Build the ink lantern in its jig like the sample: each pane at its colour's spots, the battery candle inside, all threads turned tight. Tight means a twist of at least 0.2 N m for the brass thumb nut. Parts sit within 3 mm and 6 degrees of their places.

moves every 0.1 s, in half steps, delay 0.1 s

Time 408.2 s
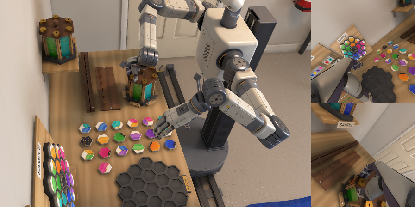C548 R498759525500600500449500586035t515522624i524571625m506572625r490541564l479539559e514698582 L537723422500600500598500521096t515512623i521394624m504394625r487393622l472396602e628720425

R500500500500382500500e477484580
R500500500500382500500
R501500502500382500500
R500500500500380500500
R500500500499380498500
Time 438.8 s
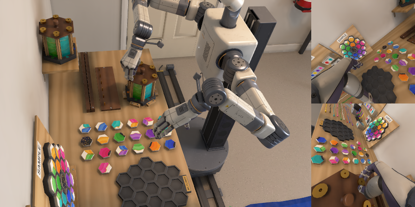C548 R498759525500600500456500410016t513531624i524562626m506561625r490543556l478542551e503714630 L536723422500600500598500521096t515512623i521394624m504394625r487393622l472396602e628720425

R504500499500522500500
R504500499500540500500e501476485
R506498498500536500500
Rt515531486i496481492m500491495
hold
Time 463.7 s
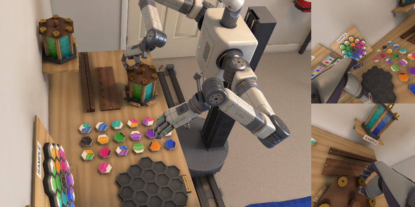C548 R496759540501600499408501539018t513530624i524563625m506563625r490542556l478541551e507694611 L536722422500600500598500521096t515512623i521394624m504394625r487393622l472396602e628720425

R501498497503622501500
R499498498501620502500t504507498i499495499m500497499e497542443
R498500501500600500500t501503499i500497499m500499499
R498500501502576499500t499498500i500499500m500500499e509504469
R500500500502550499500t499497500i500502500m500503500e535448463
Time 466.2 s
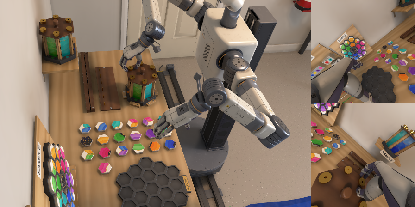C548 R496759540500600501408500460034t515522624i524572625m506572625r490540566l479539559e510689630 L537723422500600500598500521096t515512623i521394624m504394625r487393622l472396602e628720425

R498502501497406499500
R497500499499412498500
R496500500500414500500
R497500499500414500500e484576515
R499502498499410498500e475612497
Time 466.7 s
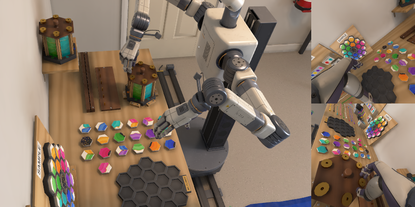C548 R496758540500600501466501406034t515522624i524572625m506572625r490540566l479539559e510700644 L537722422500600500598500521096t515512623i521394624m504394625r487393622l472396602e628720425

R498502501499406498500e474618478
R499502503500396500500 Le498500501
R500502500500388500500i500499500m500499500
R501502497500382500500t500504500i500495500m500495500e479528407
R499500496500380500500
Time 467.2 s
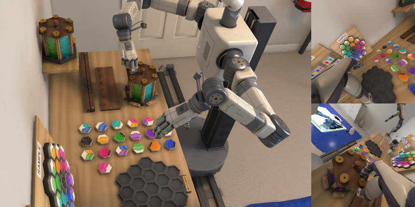C548 R496759540500600501547500412034t515522624i524572625m506571625r490540566l479539559e504722637 L536723423500600500598500521096t515512623i521394624m504394625r487393622l472396602e628720425

R500500500500392500500i500495500m500495500
R500500500500414500500t500503500i500495500m500495500e494494417
R500500500501460502500t500503500i500495500m500496500
R500500500501512502500t500503500m500497500
R501500502503562501500t499500500i500499500m500499500
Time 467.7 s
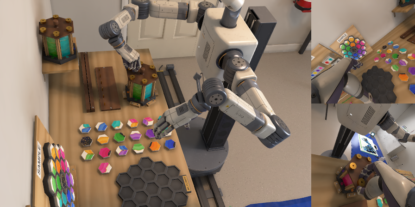C548 R496759540501600500595499470022t516527624i524564625m506564625r490540566l479539559e502723616 L536723422500600500598500521096t515512623i521394624m504394625r487393622l472396602e629720425

R499500503501596502500t500505499i499498499m500498499r500500499l500500499e506498592
R499500503501614502500t501509498i499496499m500497499r500500497l500500497
R500500500500618500500e519476604
R500498500498614501500t501509498i499495499m499494498r500500497 Le497504499
R499500498498606501500r500500497l501501498e522442569
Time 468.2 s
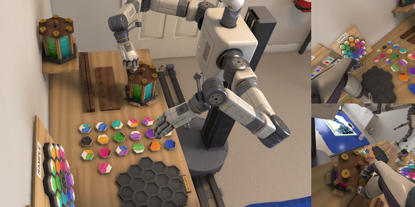C548 R496759540500600501548501412019t515529624i524562625m507563625r490540563l479539557e504722636 L536722422500600500598500521096t515512623i521394624m504394625r487393622l472396602e629720425

R500500500498598501500l501501498
R500498500500594500500t501507498i500497499r500500497l501501498
R500498500498592501500m500495498r500500497l500500498e512438504
R500500500500592500500t501506499r500501497l500500498e509434484
R500498500500594500500t501507499l500500498
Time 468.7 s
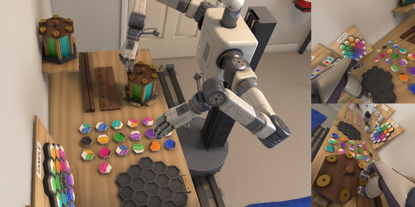C548 R496759540500600501467501406018t514529624i524561625m506563625r490540560l479540554e508707645 L536723422500600500598500521096t515512623i521394624m504394625r487393622l472396602e628720425

R500498500500596500500t501506499l500501498
R500500500500606500500t501507499m500494498r499501499e493460426
R500500500500614500500t501508498i499496499m500493498
R500500500500620500500r500501499e495464388
R500500500502620499500t501507498m500494498r500501499
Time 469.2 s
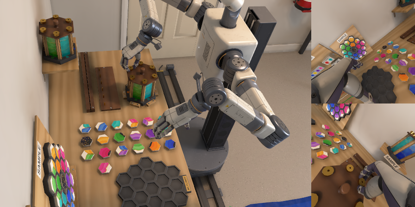C548 R495759540500600500407500463018t515529624i524562625m506563625r490541557l478541552e507696631 L536722422500600500598500521096t515512623i521394624m504394625r487393622l472396602e628720425

R502500499502620499500t501508498m500493497
R503500501502620499500r500501499e508494392
R503500501502620499500e522474397
R503500501502618499500e536456405
R504498499500620500500t501506498i499498499m499495498
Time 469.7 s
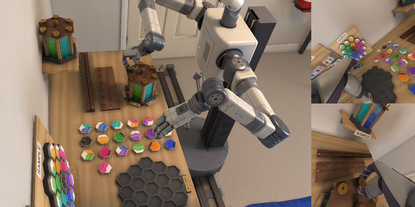C548 R495759540500600500420500560018t515529624i524561625m507563625r490542556l478541551e509692605 L536723422500600500598500521096t515512623i521394624m504394625r487393622l472396602e628720425

R504498499501614502500t500504499m499496499e495548448
R502500499500594500500t500501500i500499500m500498500e487556471
R503502501501570497500t499498501i500499500m501500500e514494469
R502500499500544500500t500495500i500503500m501504500e533448468
Rt500494500i500505500m500506500
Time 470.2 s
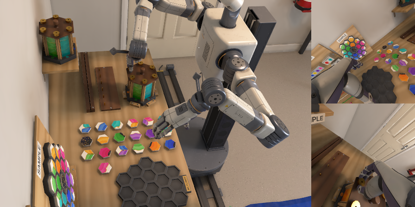C548 R495759540500600501494499600019t515529624i524562625m507563626r490543556l479541551e512694592 L536723423500600500598500521096t515512623i521394624m504394625r487393622l472396602e628720425

R499500498t500492500i500510500m499508500r500498504l500499501
R498502501499500498500t500496500i499509500m499506500r500499504l500498505
Ri499506500r500498507l500499504
R501500502500494500500i500501500l500499503
R502500499500472500500i500498500r500499505l500499504e491510514
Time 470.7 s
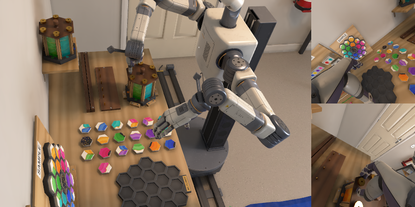C548 R495759540500600500503500600036t515521624i523573626m506571625r490541560l479540555e515689589 L536723422500600500598500521096t515512623i521394624m504394625r487393622l472396602e628720425

R500500500500446500500r500500502e477526530
R498500501500418500500r500500502
R498500501498400501500r500500502
R502498499500388500500l500500501e500468556
R502500499500384500500
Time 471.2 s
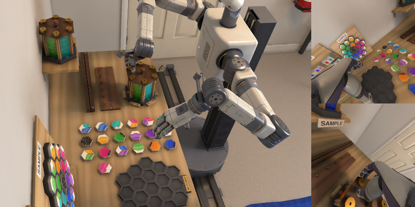C548 R495759540500600500454500589035t515522624i523572626m506572625r490540565l478539559e512690596 L536723422500600500598500521096t515512623i521394624m504394625r487393622l472396602e628720425

R500500500500384500500e497478581
R498500501500384500500
R499498503500386500500
R501500502500386500500e495512609
R503500501499386498500
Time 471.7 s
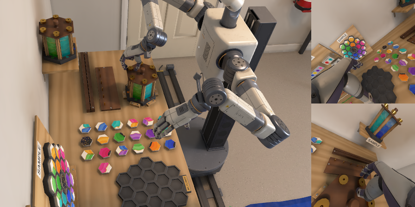C548 R495759540500600501400500510035t515522624i523572626m506572625r490540566l478539560e510687617 L536723422500600500598500521096t515512623i521394624m504394625r487393622l472396602e628720425

R500500500499386498500e501532607
R498500501499392498500
R496502501497400499500
R498502501497408499500e502538555
R497500499497414499500
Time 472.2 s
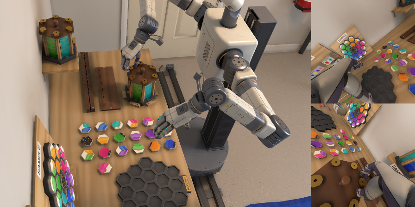C548 R496759540500600501434501425035t515522624i523572626m506572625r490540566l478539560e510694640 L536722422500600500598500521096t515512623i521394624m504394625r487393622l472396602e628720425

R497500499500418500500e490556519
R497500499500414500500e479596506
R498502501500410500500e473620487
R498502501499404498500t500503500i500498500m500498500
R498502501500394500500t501512498i500494499m500494498r500500498l501501498
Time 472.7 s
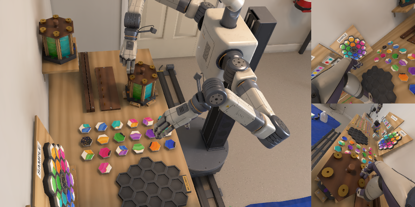C548 R496758540500600501494501400035t515522624i523572626m506572625r490540566l478539560e507712644 L537723422500600500598500521096t515512623i521394624m504394625r487393622l472396602e628720425

R502500499500394500500t500504499i500497499m500498499r500500499l501500500
R501500497500412500500t501514497i499492498m500493498r500500498l500501498
R501500497500440500500t499497501i500502501m500501501r500500501l500500501
R500500500500468500500t499496501
Ri501504501
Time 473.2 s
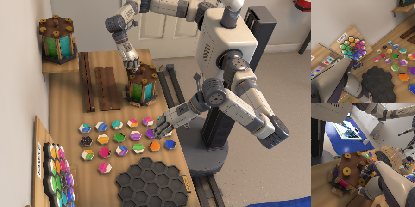C548 R496759540501600500570500429021t516529623i523565624m506565624r490540565l479539558e503723630 L536723422500600500598500521096t515512623i521394624m504394625r487393622l472396602e628720425

Rt499497501
Rt500511500i500489500m500490500
Rt501507499i500496499m500497499r500500499
Rt500504500i500497500m500497500r499500500
Rt500505498i500497499m500498499
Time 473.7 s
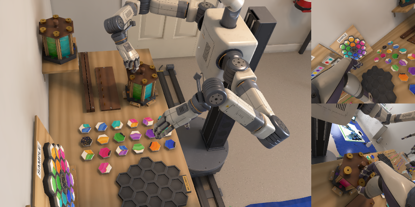C548 R496758540501600500574500432022t515528625i524564626m506564625r490540566l479539559e503723628 L536722422500600500598500521096t515512623i521394624m504394625r487393622l472396602e628720425

Rt501517495i499491498m500491497r500500498l500500498
Rt503528490i498485496m499486495r500500497
R500500500500516500500t504532487i497485494m499485493l501500497
R500500500501546502500i497486495m499486494r500500497l501501497
R500500500501574502500r500500497e513484566
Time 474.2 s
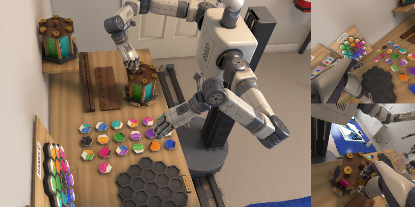C548 R496759540501600500571500430016t515530624i524560625m506562625r490540563l479539557e503723629 L536723422500600500598500521096t515512623i521394624m504394625r487393622l472396602e628720425

R500500500500586500500l500500498
R501500497497574499500r500500497l500500498
R501500497498542501500
R499500498500514500500r500501497l500501498
R499500498
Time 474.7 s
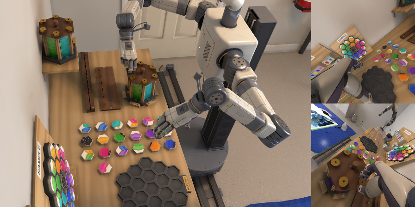C548 R496759540500600500523500403016t514531624i524561625m505562625r490540559l479540554e505719642 L537722423500600500598500521096t515512623i521394624m504394625r487393622l472396602e629720425

hold
R499500498500502500500r500501498l500501498
R499500498500524500500e505484513
R499500498500548500500
R499500498500542500500r500502499
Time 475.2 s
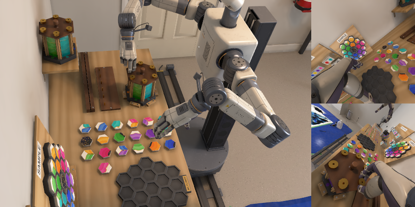C548 R496759540500600500512500401016t514531624i524561625m505562625r490541556l478542551e506718643 L536722423500600500598500521096t515512623i521394624m504394625r487393622l472396602e628720425

R499500498500520500500
R499500498
hold
hold
R499500498502528499500
R499500498502550499500
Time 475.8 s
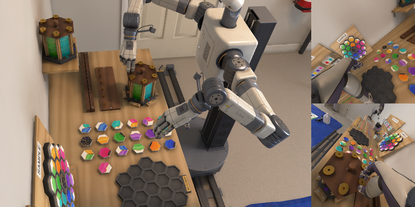C548 R496759540500600500498500400016t514531624i524561625m505562625r490543556l478542551e507715645 L536722422500600500598500521096t515512623i521394624m504394625r487393622l472396602e628720425

R499498498500542500500e505470502
R499500498500520500500
hold
hold
hold
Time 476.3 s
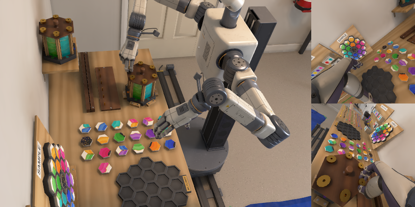C548 R496759540500600500473500404016t513531624i524560625m505562625r490543556l478542551e508711646 L537722422500600500598500521096t515512623i521394624m504394625r487393622l472396602e628720425

R500500500500526500500
R500500500500550500500
R499498498500544500500
hold
Rt509530488i498486494m500485493
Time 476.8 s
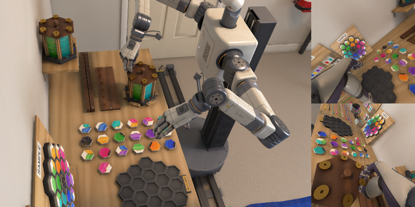C548 R496759540500600500452500412015t511531624i524560625m505563625r490543556l478542551e508708645 L537722422500600500598500521096t515512623i521394624m504394625r487393622l472396602e628720425

hold
hold
R500500500500528500500
R500500500500550500500
R500498500500544500500
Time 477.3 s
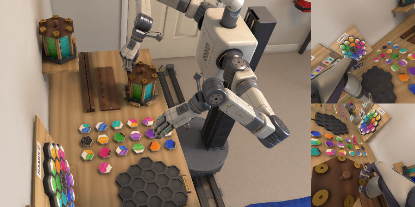C548 R496759540500600500447500416015t512531624i525560625m506562625r490543556l478542551e508707644 L536722422500600500598500521096t515512623i521394624m504394625r487393622l472396602e628720425

hold
Rt511530488i496486495
hold
hold
hold
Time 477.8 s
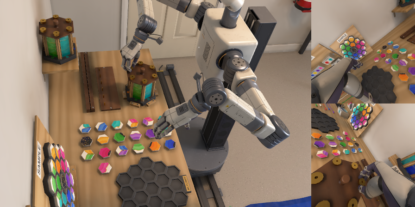C548 R496759540500600500432500427015t512531624i525560625m506563625r490543556l478542551e507706642 L536722422500600500598500521096t515512623i521394624m504394625r487393622l472396602e628720425

R498500501
R496498501t511530488i496485494
hold
hold
R499500503500530500500e499482481
R499498503500552500500
